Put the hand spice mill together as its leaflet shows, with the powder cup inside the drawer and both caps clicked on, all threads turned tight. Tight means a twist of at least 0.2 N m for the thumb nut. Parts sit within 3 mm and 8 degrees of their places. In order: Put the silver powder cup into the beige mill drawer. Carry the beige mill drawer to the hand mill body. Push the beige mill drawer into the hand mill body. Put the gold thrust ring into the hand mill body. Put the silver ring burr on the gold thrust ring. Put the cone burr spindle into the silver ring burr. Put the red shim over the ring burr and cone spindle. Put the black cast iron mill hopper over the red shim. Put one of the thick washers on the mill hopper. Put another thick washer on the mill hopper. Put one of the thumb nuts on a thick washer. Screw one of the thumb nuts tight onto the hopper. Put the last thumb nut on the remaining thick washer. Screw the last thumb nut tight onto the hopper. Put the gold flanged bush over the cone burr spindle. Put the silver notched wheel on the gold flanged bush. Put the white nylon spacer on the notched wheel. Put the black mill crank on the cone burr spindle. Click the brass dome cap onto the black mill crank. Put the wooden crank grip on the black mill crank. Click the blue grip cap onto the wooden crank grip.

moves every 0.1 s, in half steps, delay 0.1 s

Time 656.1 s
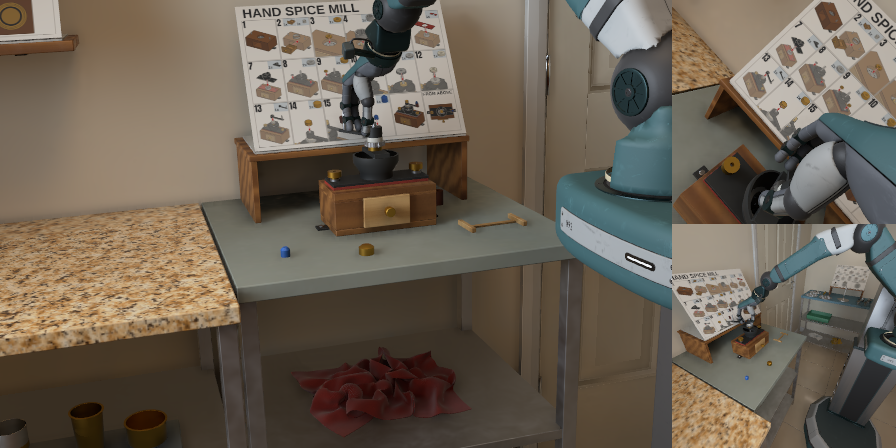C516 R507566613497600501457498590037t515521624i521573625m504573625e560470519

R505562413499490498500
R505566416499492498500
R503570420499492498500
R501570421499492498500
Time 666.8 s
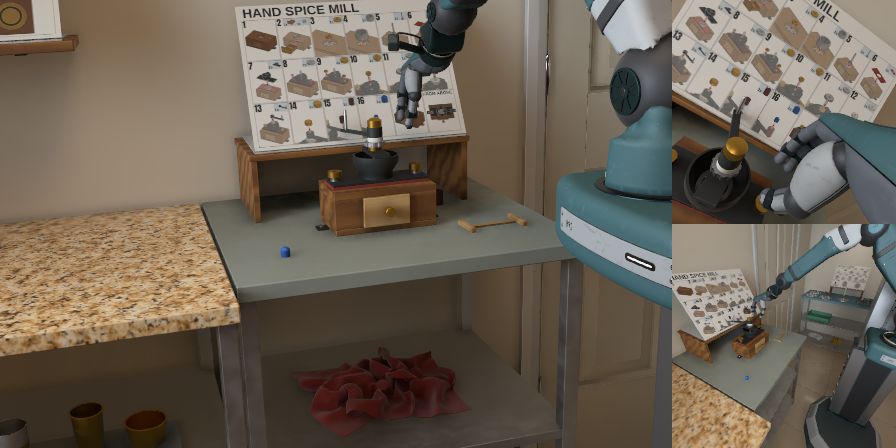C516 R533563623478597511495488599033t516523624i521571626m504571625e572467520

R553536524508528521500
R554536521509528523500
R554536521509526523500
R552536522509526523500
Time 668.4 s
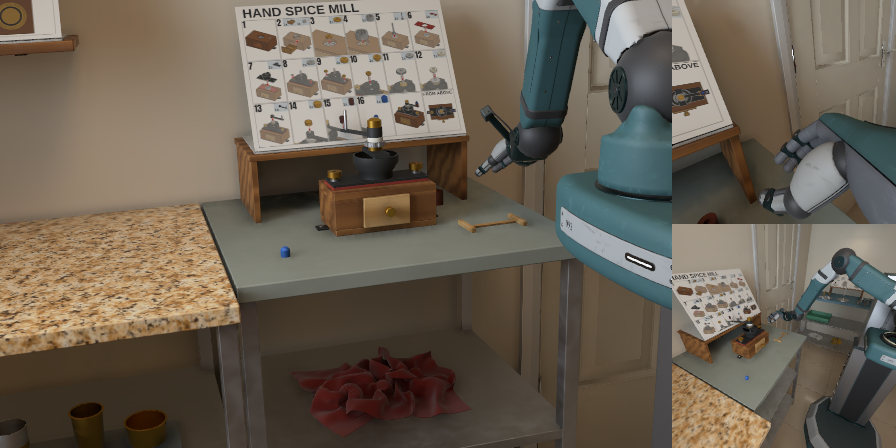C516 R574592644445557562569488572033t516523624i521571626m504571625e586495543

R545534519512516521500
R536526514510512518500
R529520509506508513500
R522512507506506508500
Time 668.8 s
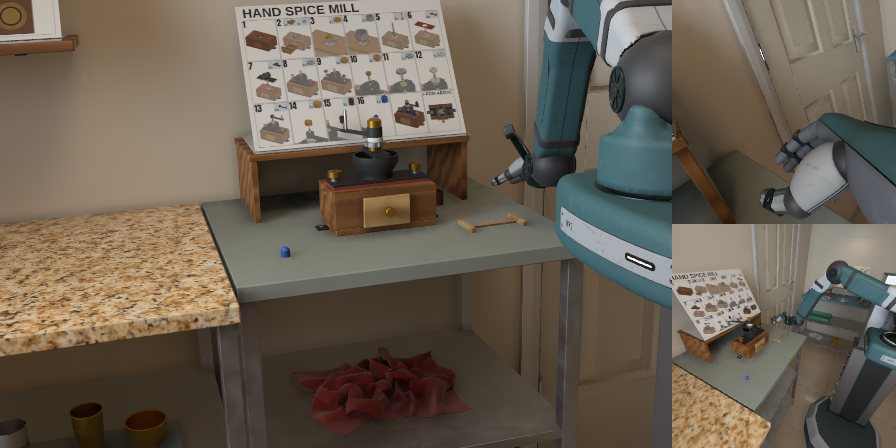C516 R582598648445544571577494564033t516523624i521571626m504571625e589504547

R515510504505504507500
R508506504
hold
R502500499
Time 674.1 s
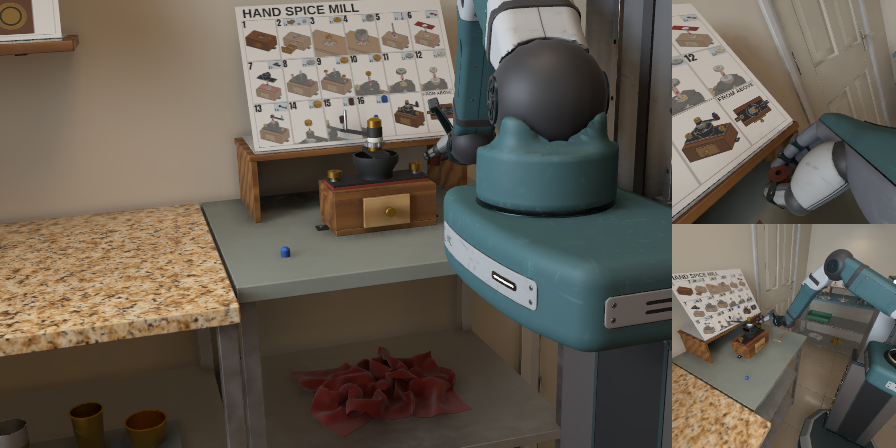C516 R544579641442540571576495565016t515530624i521559625m504562625e554493533

R414430497500486500500i500494498
R414432497500486500500
R413434495500486500500i499494499
R412434496500486500500
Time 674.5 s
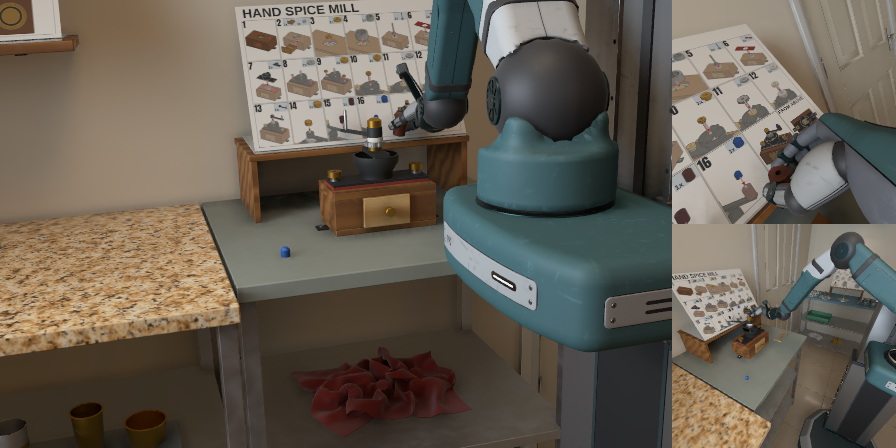C516 R525563640435540565569495572016t516530624i521559625m504562625e546481525

R414436497500486500500
R422442496500488500500
R439456496500490500500
R456470497500494500500
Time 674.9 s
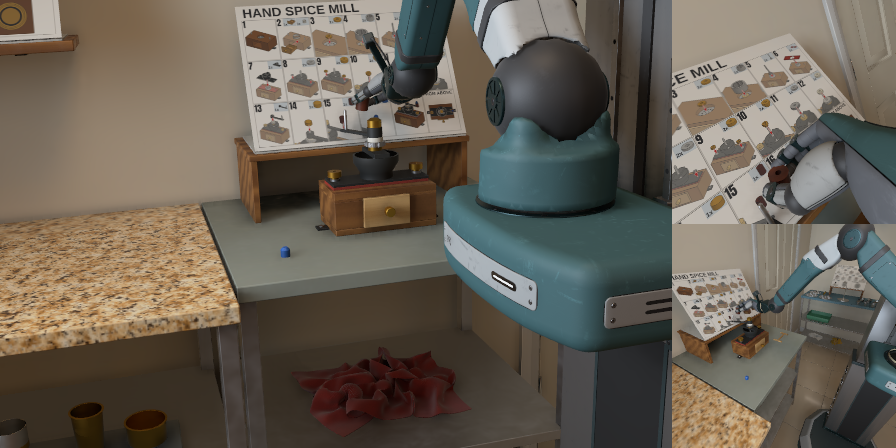C516 R509551639430540559563495578016t516530624i521559626m504562625e541476520

R469486497500496500500
R474494498500496500500
R484500499
R494500499
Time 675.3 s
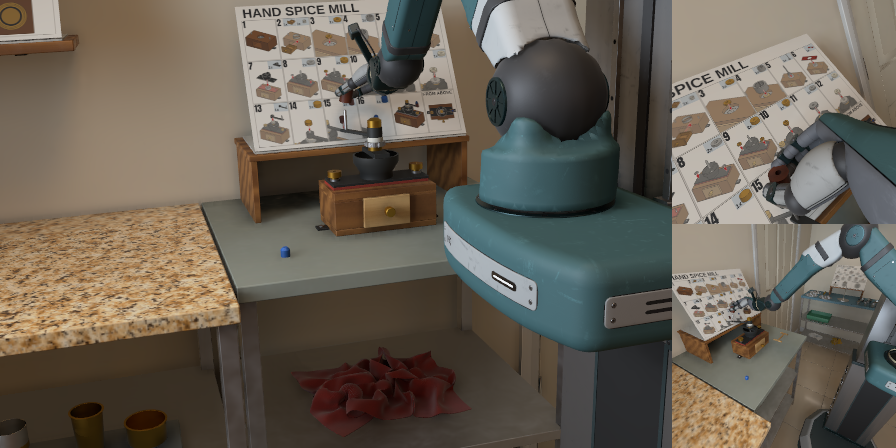C516 R504549638428540557560495579016t516530624i521559626m504562625e540475520

hold
hold
R498500501497498495500
R498502504495496489500
R498502504492496486500
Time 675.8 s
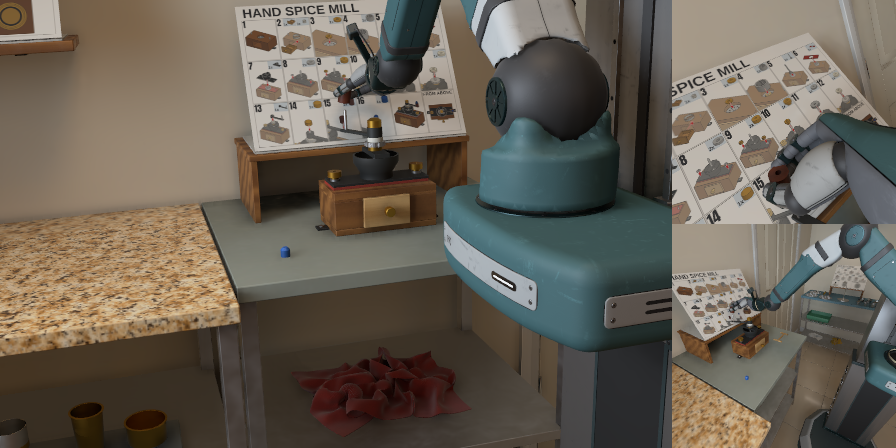C516 R504549638429542556560495580016t516530624i521559626m504562625e539475519

R498504504491496487500
R498504504491496487500t500508499i500494498
R498502504494496487500
R498502504496496491500
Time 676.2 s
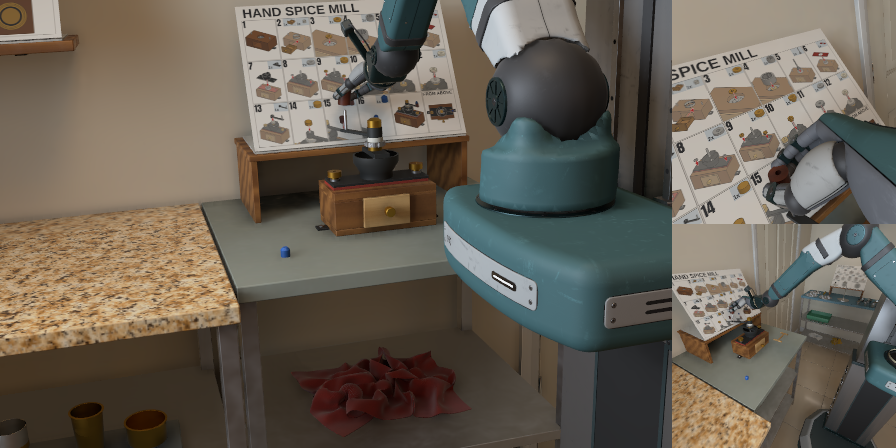C516 R503551639432553551557494582016t515529624i521559626m504562625e539475519

R498502501495498493500
R500502500497498495500
hold
hold
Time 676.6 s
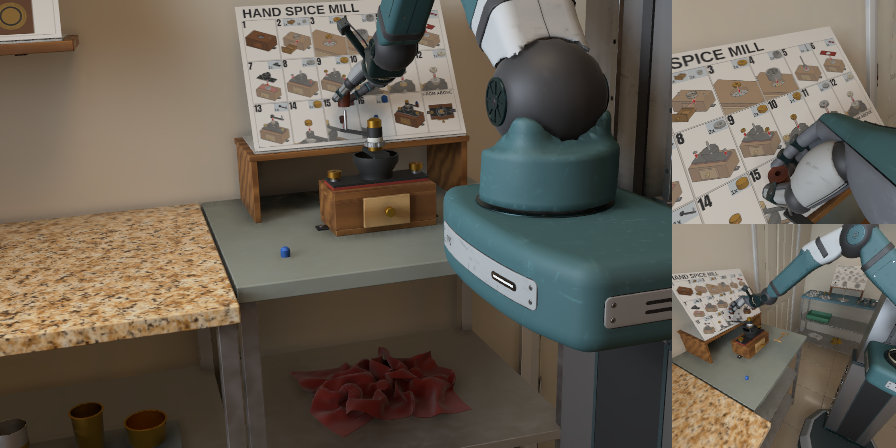C516 R503551640434557548555493583016t515529625i521559626m504562625e539475519

hold
R500502500
R501504502
R501506502
hold
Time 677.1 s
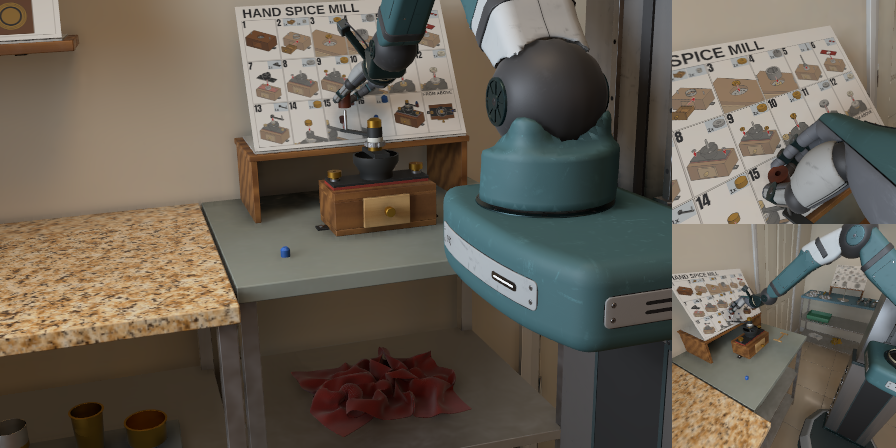C516 R503552640434557548555493583016t515529625i521559626m504562625e539475519

R502502499
R500502500
R499502498
R499502498
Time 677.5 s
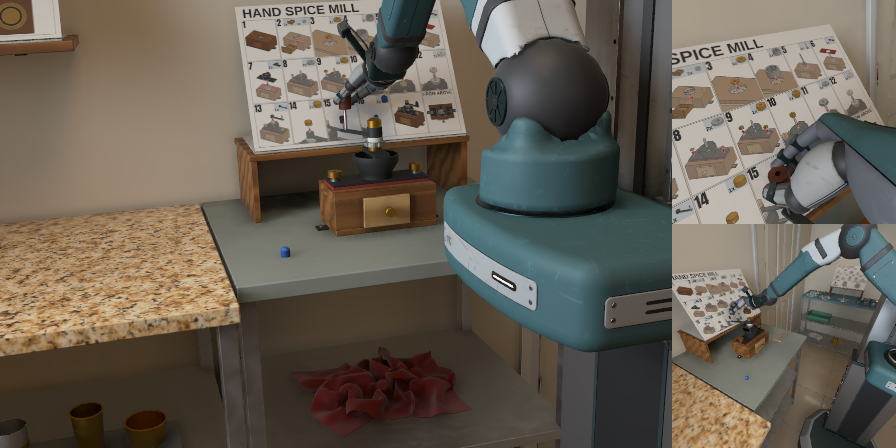C516 R503553640434557548555493583016t515529625i521559626m504562625e539475520

hold
R502502499
hold
R501502502
hold
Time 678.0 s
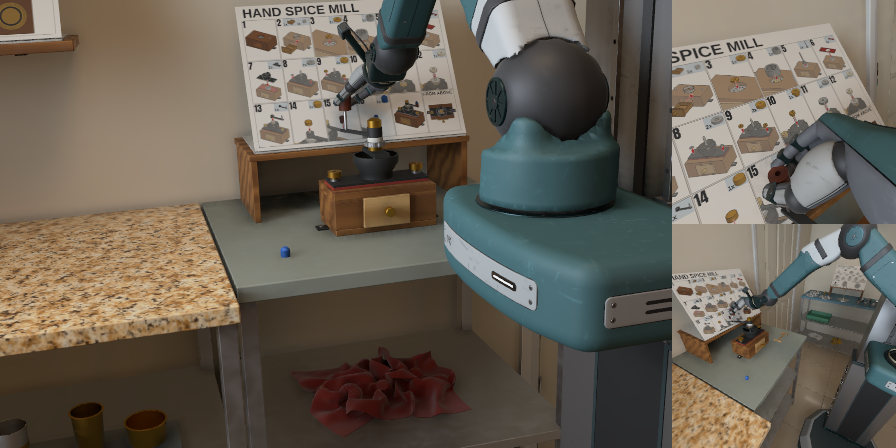C516 R503553639434557548555493583016t515529625i521559626m504562625e539475520

R500502503
R498504501
R499506498
hold
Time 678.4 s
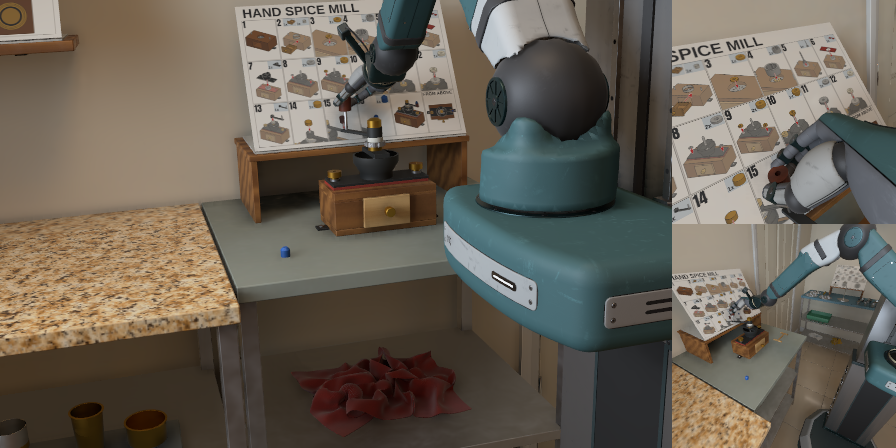C516 R503554640434557548555493583016t515529625i521559626m504562625e539476520

hold
hold
hold
R500496500
R503496500
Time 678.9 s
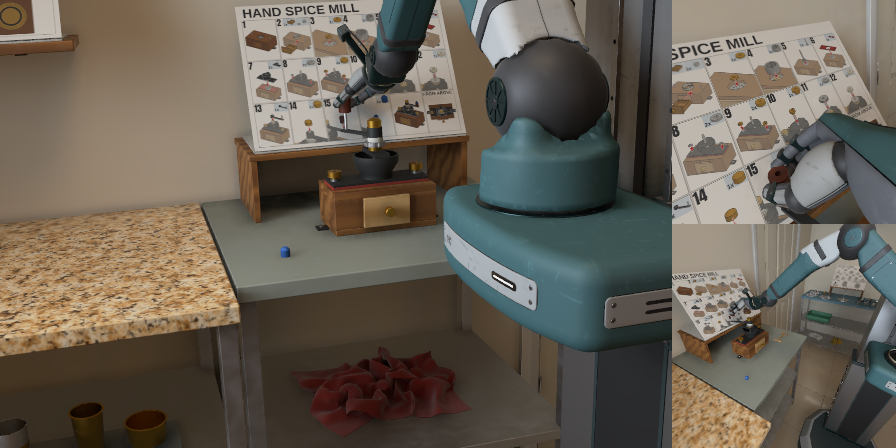C516 R503554640434557548555493583016t515529625i521559626m504562625e539476520

hold
R501500502
R501502502
hold
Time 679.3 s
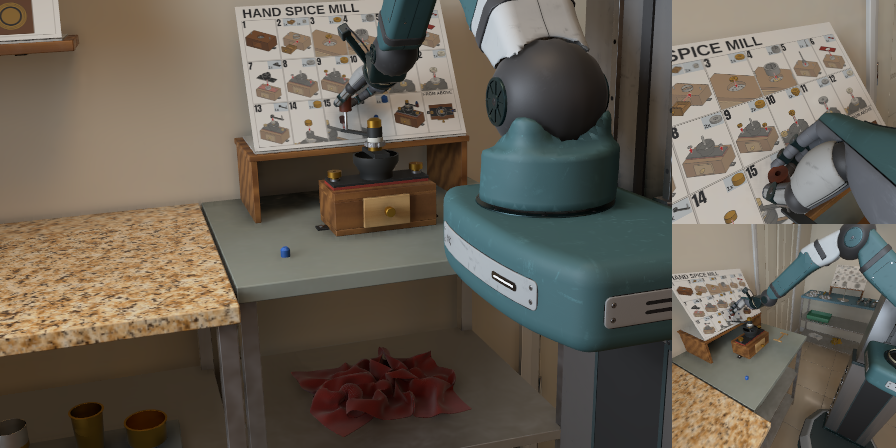C516 R503554640434557548555493583016t515529625i521559626m504562625e539476520

R500502500
hold
R499502498
hold
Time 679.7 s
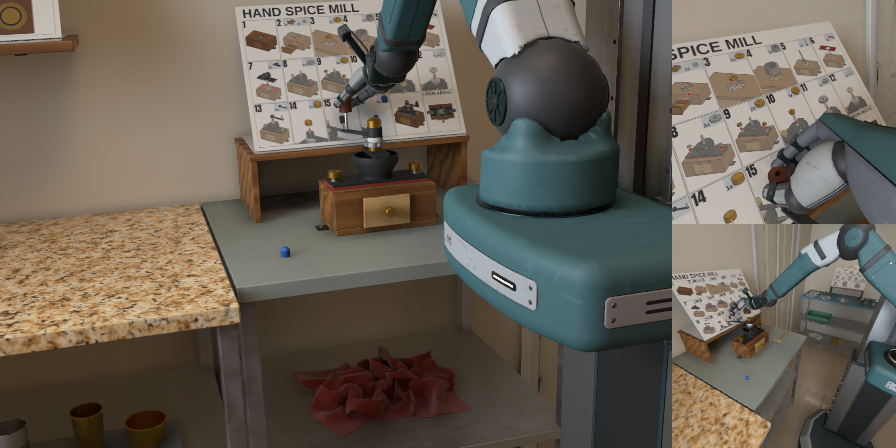C516 R503554640434557548555493583016t515529625i521559626m504562625e539476520

R500502497
R503502500
hold
R500500503
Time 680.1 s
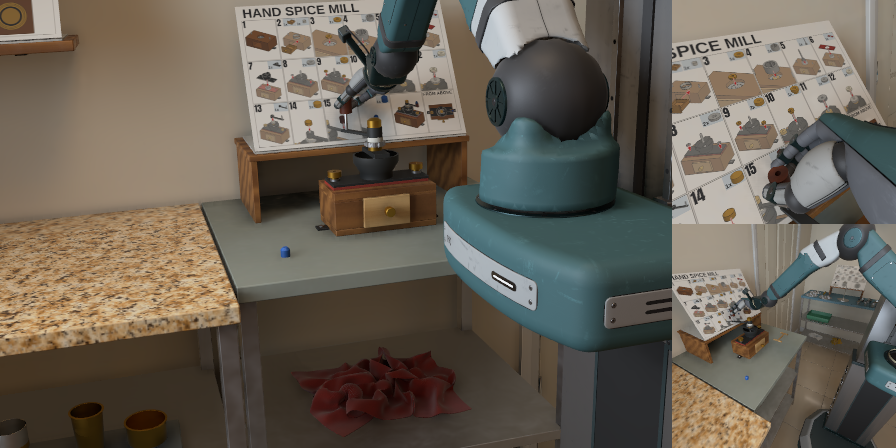C516 R504555640434557548555493583016t515529625i521559626m504562625e539476521

R497502502
R498504501
R502504499
hold
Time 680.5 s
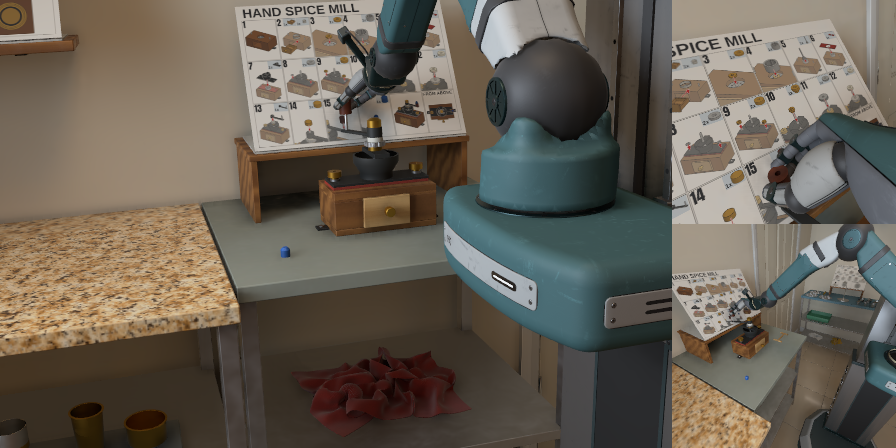C516 R503555640434557548555493583016t515529625i521559626m504562625e539477521

hold
R499500498t501509497i499495498m501497499
hold
R500502500
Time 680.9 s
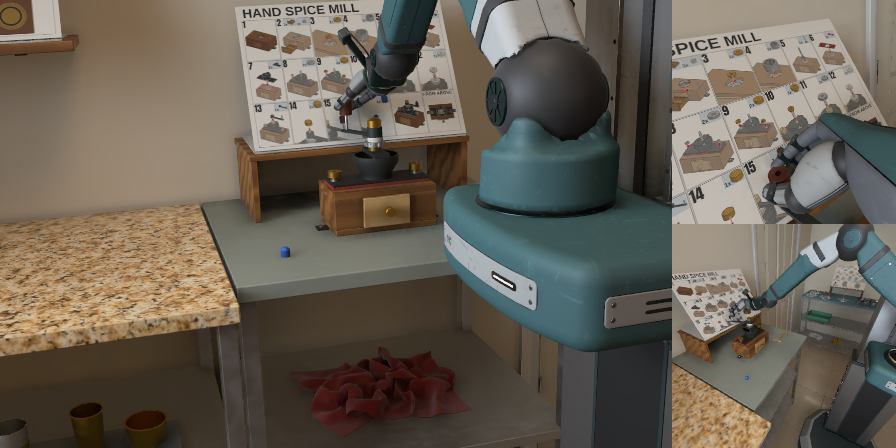C516 R503555640434557548555493583016t515529624i520559626m504562625e539477521

R500508500
R501516502
R508524504500502500500
R516526508
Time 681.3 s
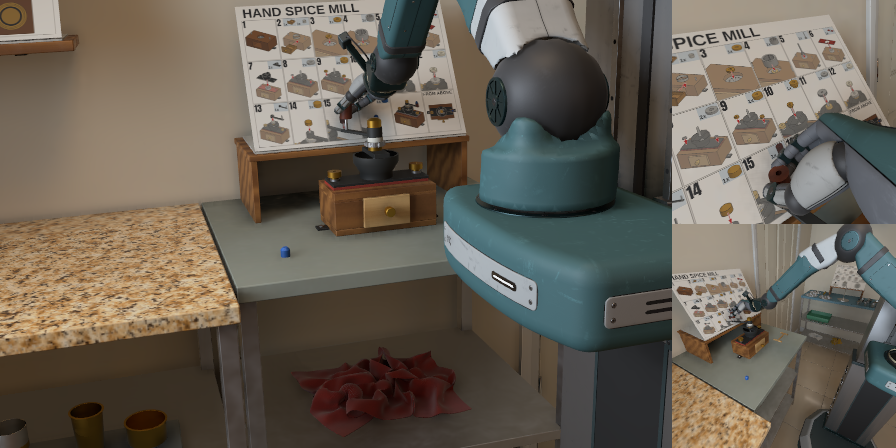C516 R504558640434557549555493583016t515529624i520559626m505562625e539478522

R522518511500504500500
R529506514501506502500
R541500513501506502500
R550500512500508500500
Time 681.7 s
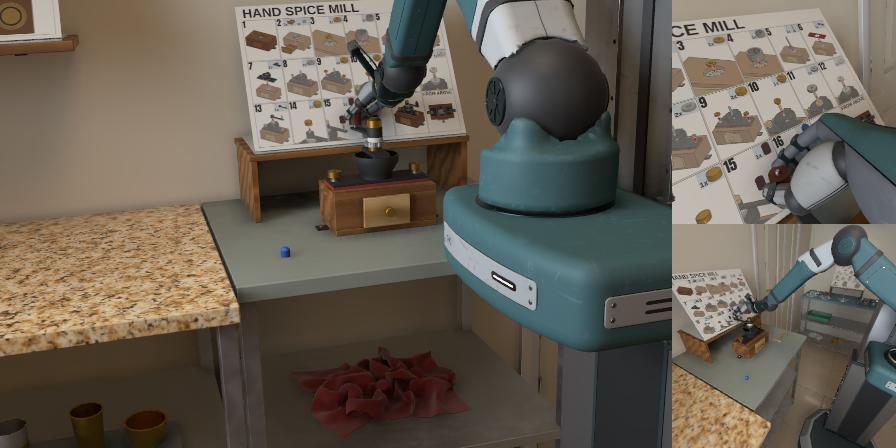C516 R510561643435557551558493581016t516529624i520559625m505562625e541480524

R553500506500508500500
R555500498500508500500
R555500491500508500500
R554500486500508500500
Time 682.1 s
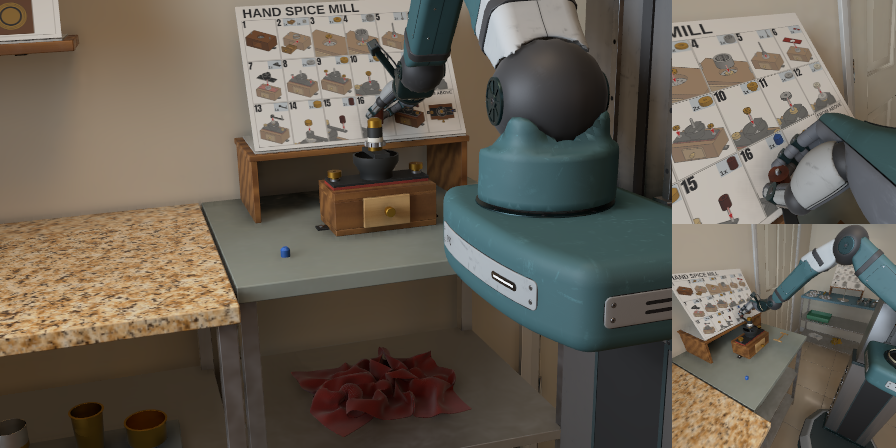C516 R521561643439557555563493577016t516529624i520559626m505562625e545479524

R551498479500508500500
R548500474500506500500
R540500470500506500500
R532500473499504498500
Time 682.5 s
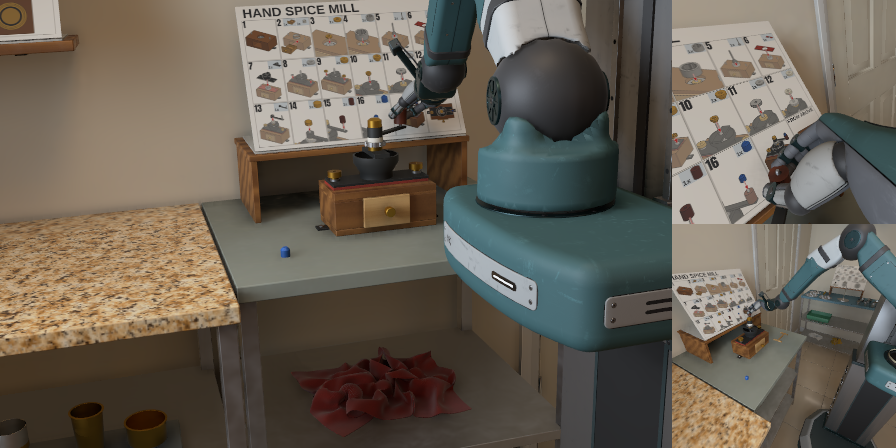C516 R531561638441557558567493574016t516529624i520559626m505562625e549475521

R519500479
R512502486500502500500
R505506494
R503508498
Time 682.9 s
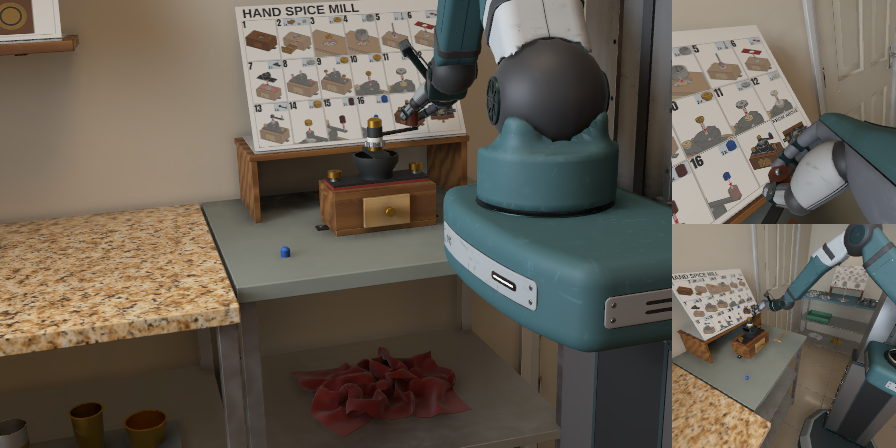C516 R534561635442557559568493573016t516529624i520559626m505562625e550474520

R500508500
hold
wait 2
Rt500504499i500498499m500499499
Rt500499500i500499500m500499500
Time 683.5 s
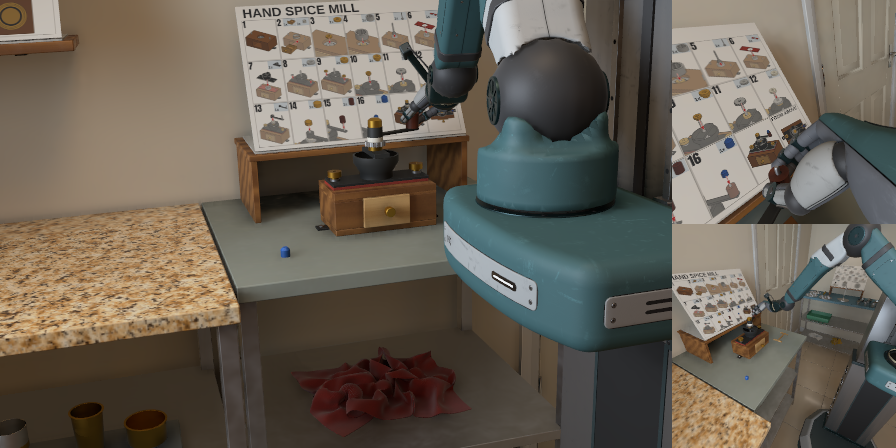C516 R534562635442557559568493573016t516529624i520559626m505562625e550474520

Rt500498500i500502500m500502500
Rt500496500i500504500m500504500
Rt500492500i500513500m500510500
Rt500493500i500511500m500508500
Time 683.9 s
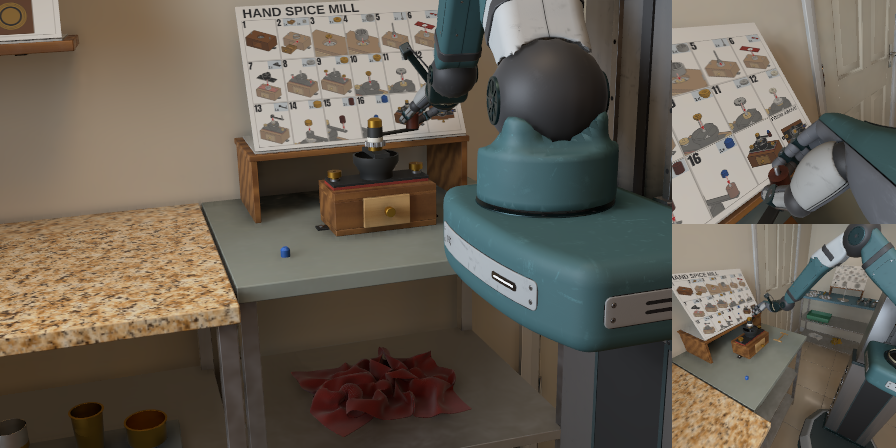C516 R534562635442557559568493573026t515525624i520565626m505567625e550474520

Rt500498500i500507500
hold
Ri501500500
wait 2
R497472500
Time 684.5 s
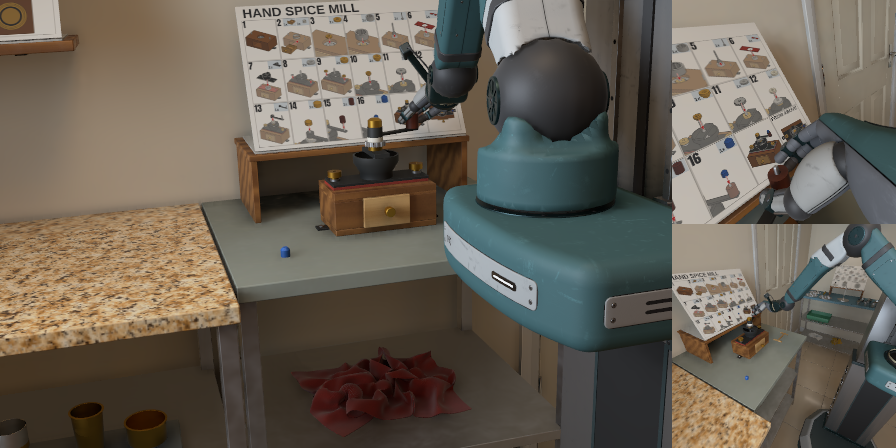C516 R534562635442557559568493573034t516522624i521572626m505572625e550474520

R492446499499498498500
R478442489497492492500
R462458478494488485500
R455478468493482480500
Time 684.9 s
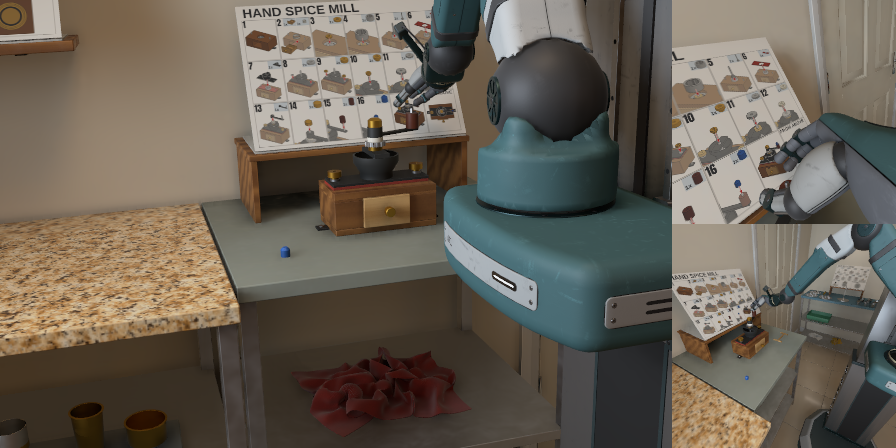C516 R530552633443561555564491577034t516522624i521572626m505572625e549468514

R454494462491480477500
R454504459490480475500
R454506459491478477500
R453508457491478477500
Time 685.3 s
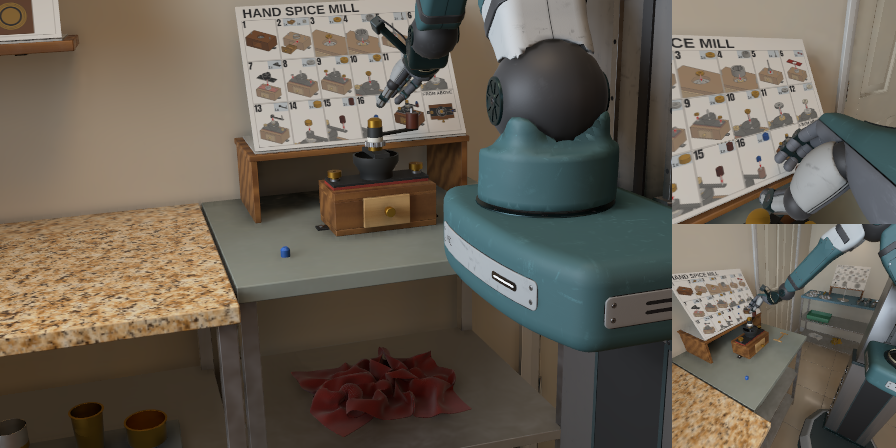C516 R521553624447574542550486586034t516522624i521572626m505572625e546464509

R451504458491476477500
R453506457491476477500
R453506457493476476500
R453506457494474477500
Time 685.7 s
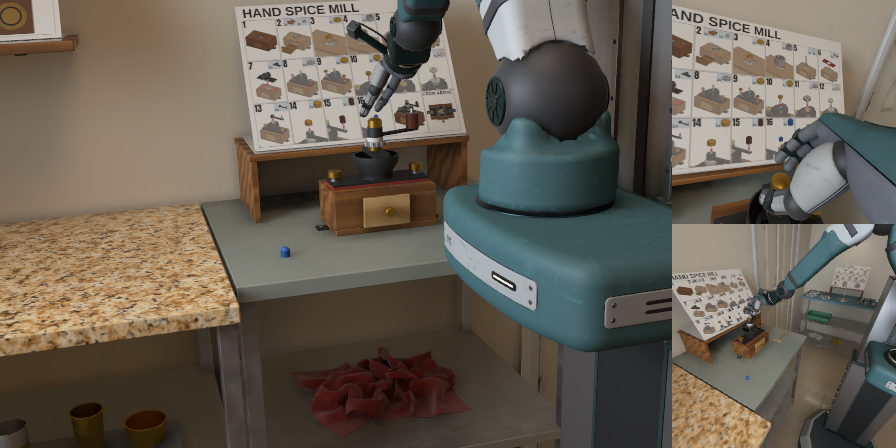C516 R513554616454583531534484593034t516522624i521572626m505572625e544461505

R451504458494474477500
R451506458492474479500
R451508458492474479500
R450508457494472477500
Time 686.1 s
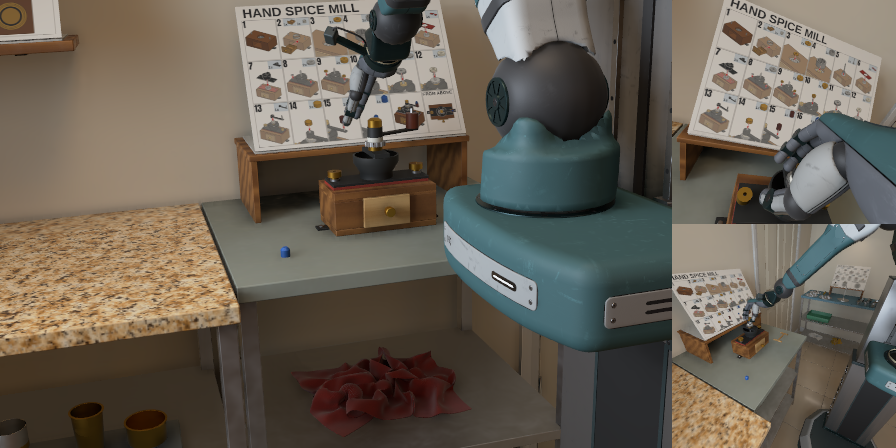C516 R503556605465592518511485598034t516522624i521572626m505572625e541459501

R452512456494472477500
R453526457495472479500
R453540457495474482500
R456556458496476483500
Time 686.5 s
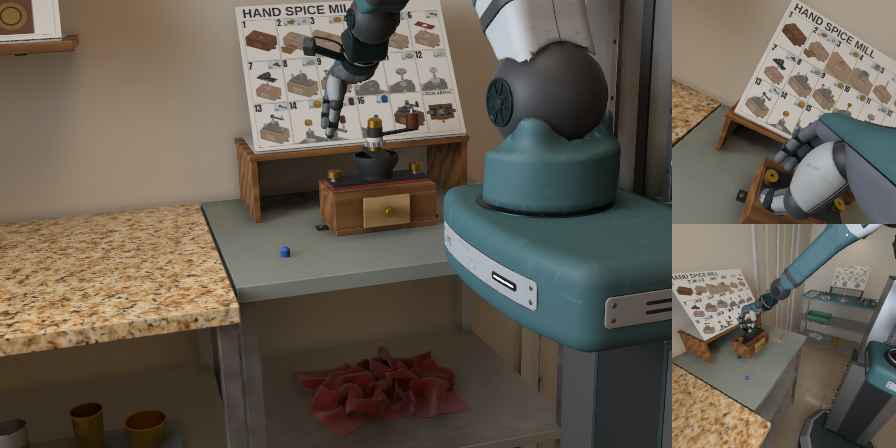C516 R494562596477597508489489599034t516522624i521572626m505572625e537459500

R457566459497476485500
R458572461498476487500
R461574462498476487500
R460572460498476487500
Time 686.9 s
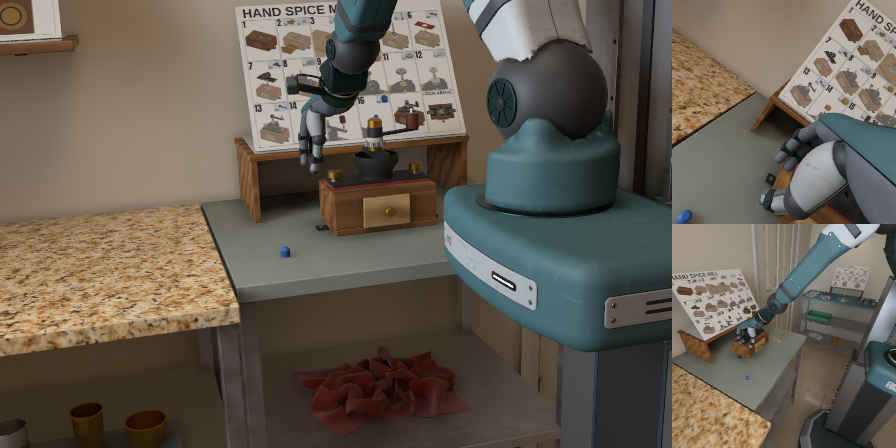C516 R487575589486599504473492596034t516522624i521572626m505572625e533462503

R460572460498476487500
R461568462498478487500
R465564464498478490500
R473548472499484491500
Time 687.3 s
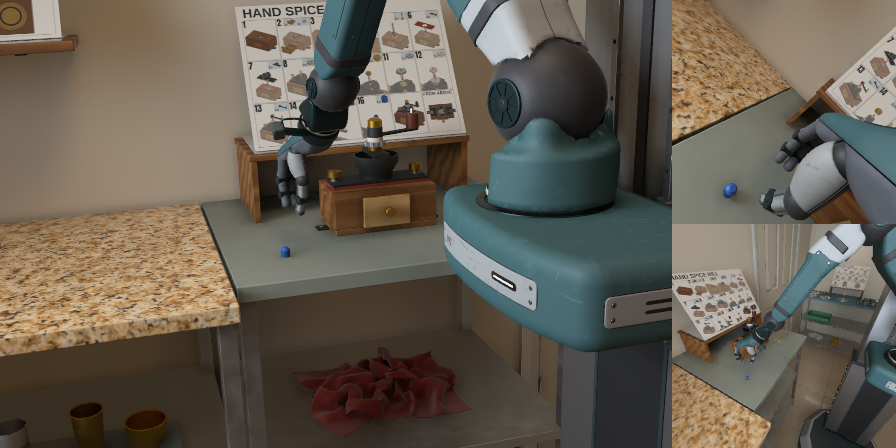C516 R479591580496600501454498589034t516522624i521572626m505572625e524470508

R479534481498488494500
R485524486499492496500
R488518489500494497500
R493510493
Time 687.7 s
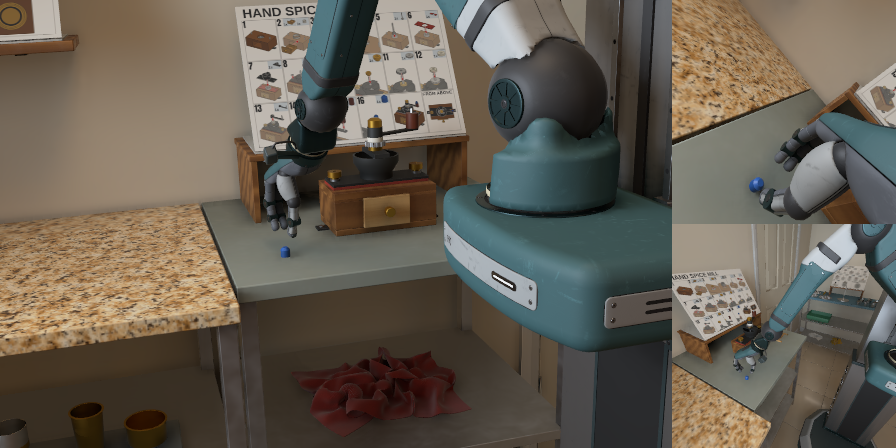C516 R476597577499600500449500586034t516522624i521572626m505572625e521472510

R498504497
R500500500500500500500
R500500500
R500502500t499504500i500496500m500496500
R499518498t500506499i500494499m500498499
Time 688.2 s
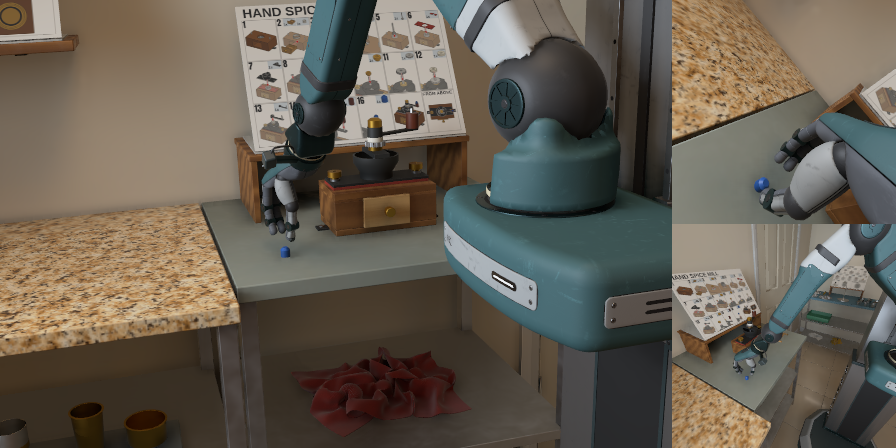C516 R476598576500600500448500585034t516523624i521571626m505572625e521473510

R499534498t500503500i500497500m500496500
R499538498t501508498i499493498m500497499
R502528499t500499501i500500501m500498501
R502514499t500506499i500495499m500498500
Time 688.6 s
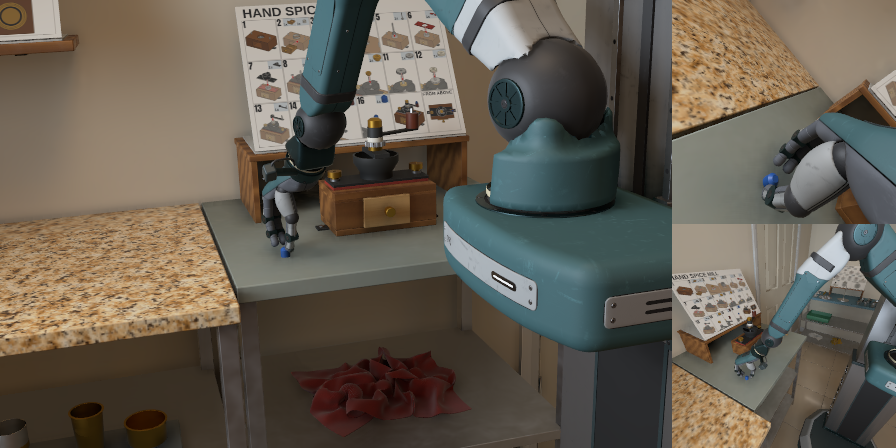C516 R475603576500600500448500585024t516528623i521566625m505568625e519477512

Rt499497501i500503500m499500500
Ri500503500
Ri500504501m500501500
Rt500503501i500497501m500496501
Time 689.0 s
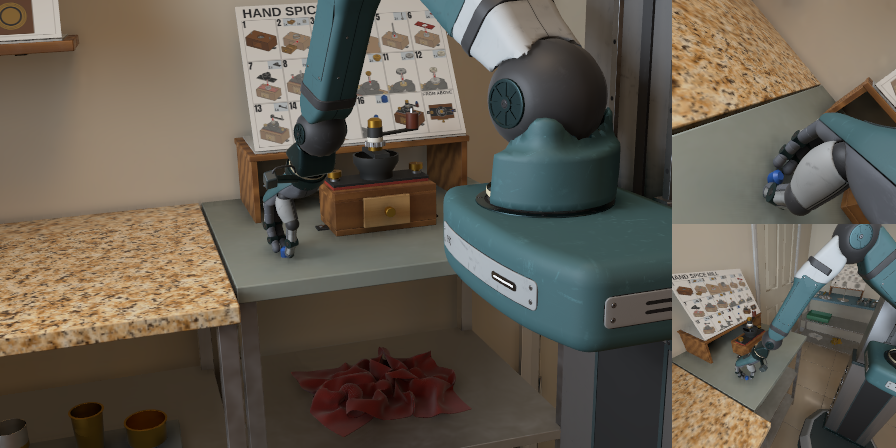C516 R476605576500600500448500585024t515528624i521567625m504567625e518478513

hold
Rt500505500i500494500m500495500
Rt500506500i500493500m500494500
Rt500505500i500493500m500494500
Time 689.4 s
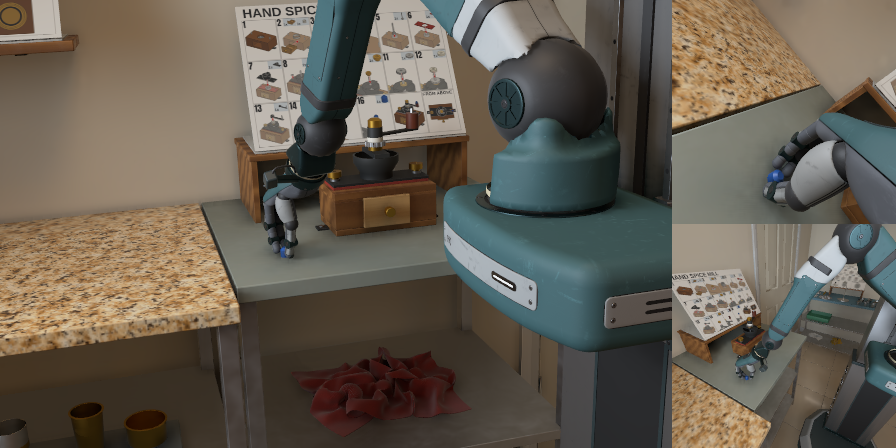C516 R476605576500600500448500585017t515531625i521563626m504563626e518478513

Rt500505500i500493500m500494500
Rt500502499i500497499m500499499
Rt501508497i500494497m500498498
Rt501515495i499491496m500496498
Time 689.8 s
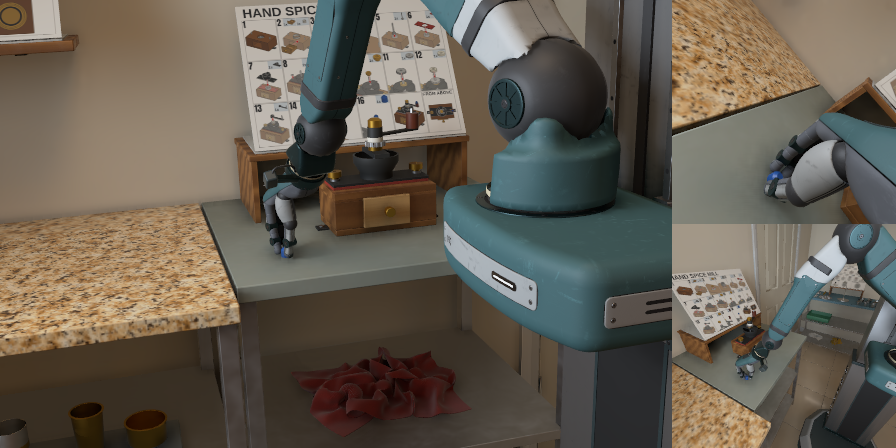C516 R476605576500600500448500585010t515533625i521558626m504558626e518478513

Rt502519493i499488495m501494497
Ri499489496m501494498
Rt502517494
hold
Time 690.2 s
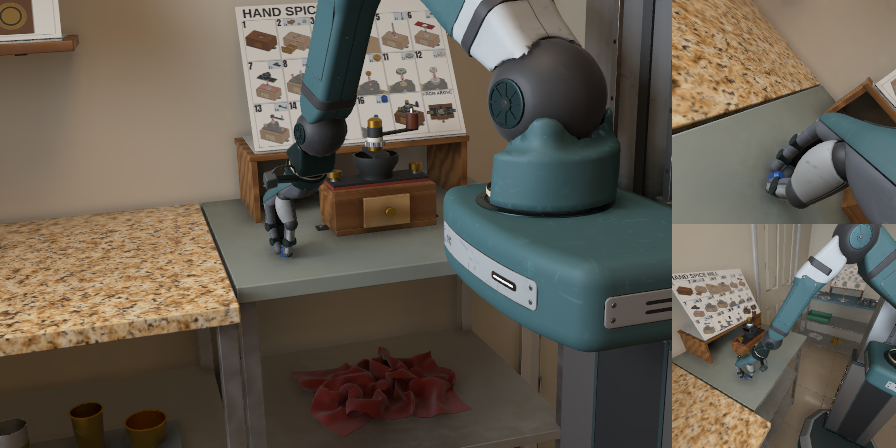C516 R476605576500600500448500585007t515536624i521557625m504558625e518478513

Rm500493497
hold
R501496502
R509476509500502500500
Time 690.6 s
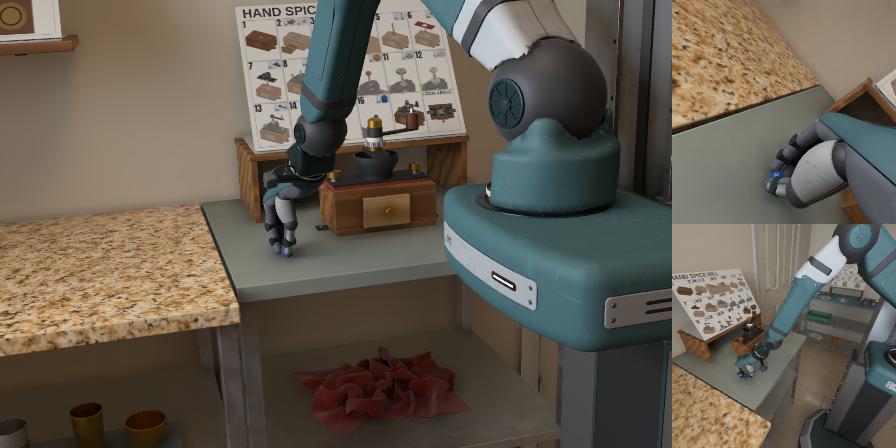C516 R476605576500600500448500585007t515536624i522557625m504558626e519478513

R518452519500504500500
R533432533500508500500
R547422545500512500500
R551418552500514500500
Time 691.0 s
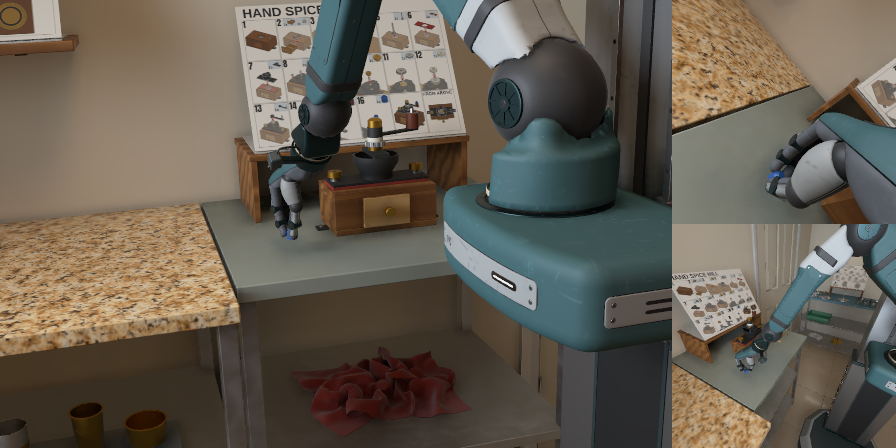C516 R479596580500600500451500587007t515536624i522557625m504558626e523473511

R552418554500514500500
R555420554500514500500
R557422557499514498500
R560426561499514498500
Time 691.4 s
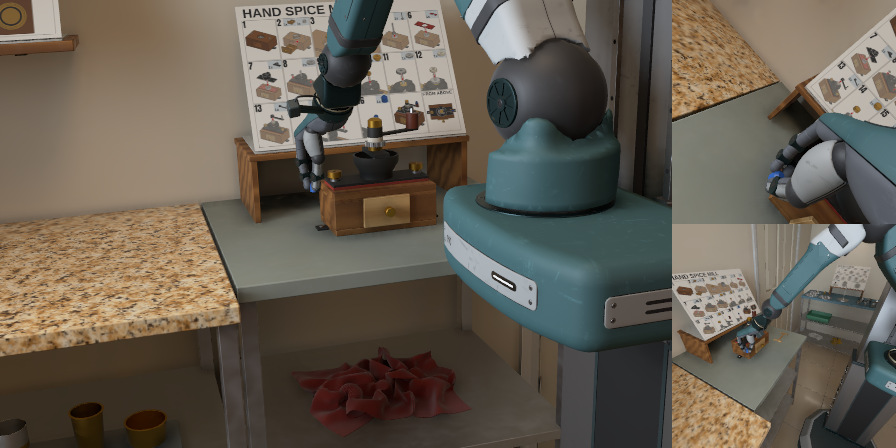C516 R490579590500600500460500592007t515536624i522557625m504558626e531466507

R563430561500514500500
R563430561502514499500
R564430563500514500500
R564434563500514500500
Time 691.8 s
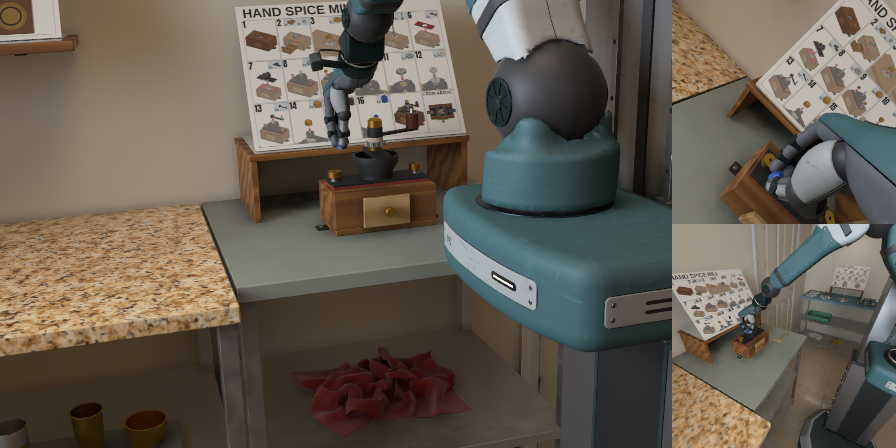C516 R504562605500600500471500596007t515536624i522557625m504558626e539463507

R566440563500514500500
R570450568502514499500
R575464572502514499500
R574482575500514500500
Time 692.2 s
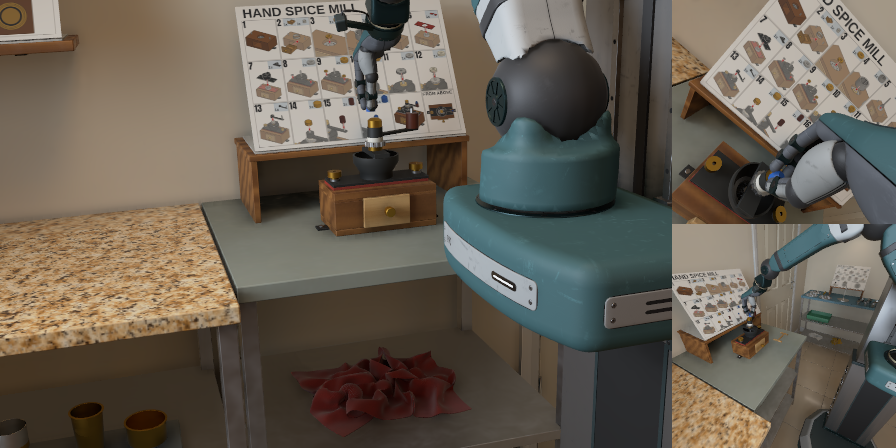C516 R517550619500600500481500598007t515536624i522557625m504558626e543466511

R571494570500514500500
R555502554502510499500
R541506537502506499500
R527510525502504499500
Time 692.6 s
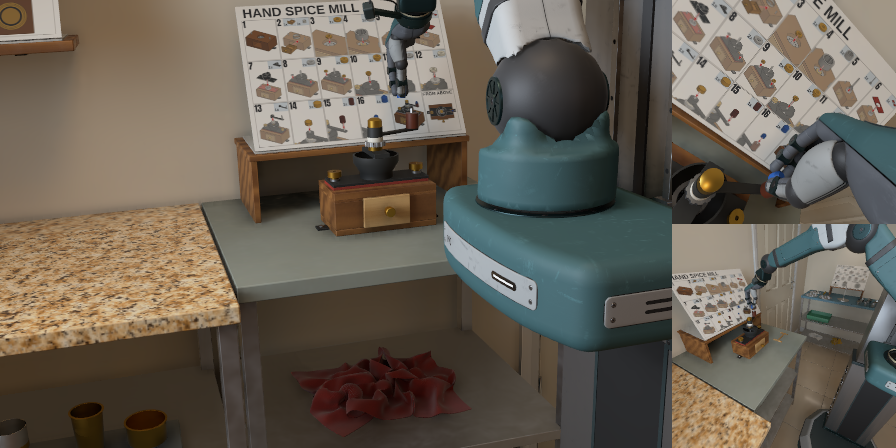C516 R529549631500600499489501599007t515536624i522557625m504558626e546472518

R519512516t501516495m501492496
R510508508
R504502502
hold
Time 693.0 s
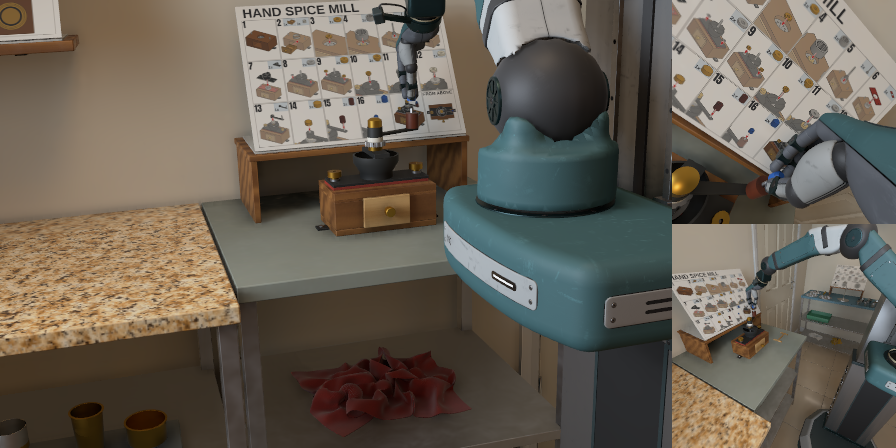C516 R533551635500600500490500600007t515535624i522556625m504558625e548475521

hold
R502502503502506503500
R504504502502508506500
R504512502501506504500
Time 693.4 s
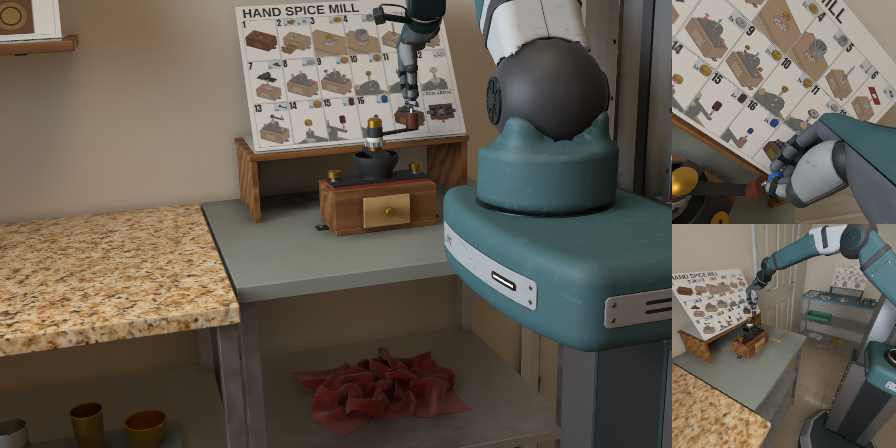C516 R534551635499600501493499600007t515535624i522556625m504558625e548475521

R503520500500504503500
R500520500
R500512500
R500504500
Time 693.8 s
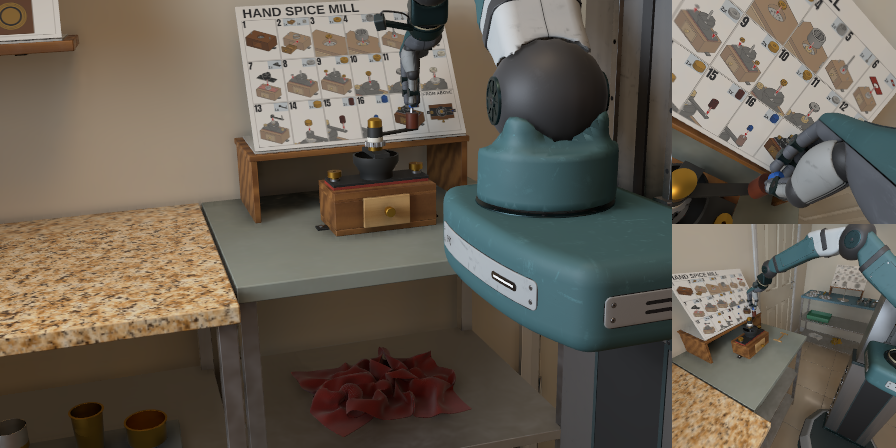C516 R534555635497600500495499600007t515535624i522556625m504558625e548476522

R500504500
hold
R499504498
hold
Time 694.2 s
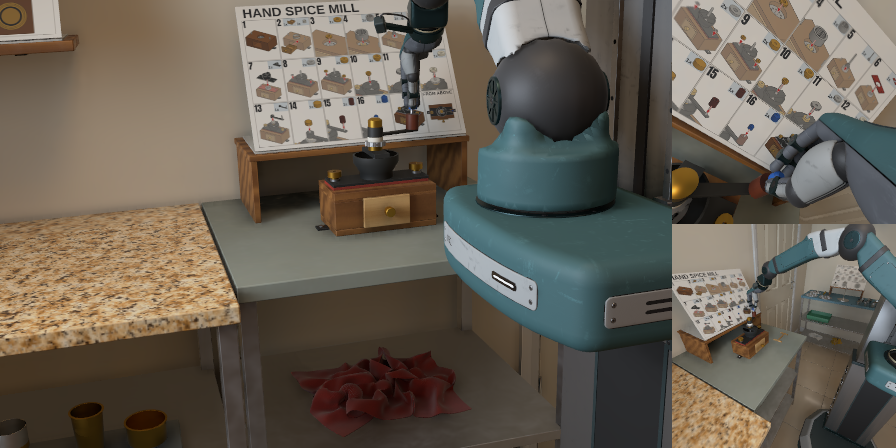C516 R534555635497600501495499600007t515535624i522556625m504558625e548477522

R500504497
R503504500
hold
R501502502
